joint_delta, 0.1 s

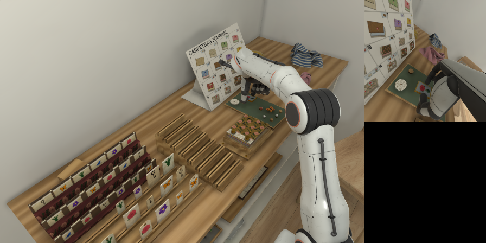R joints 37 28 78 -54 64 56, 573 -500 871, 4 -1 -100, -4 -100 1, 19, tips 24 38 155, 25 93 157, 9 64 89, -14 60 80, -31 60 72. Torso joints 326. Base. Camera 92 474 1634, 52 -56 -65, -75 -66 -3

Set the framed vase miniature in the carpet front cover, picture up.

R491417604496476538485t501505499i501495498m500500500r500500500l501500500 B500500500
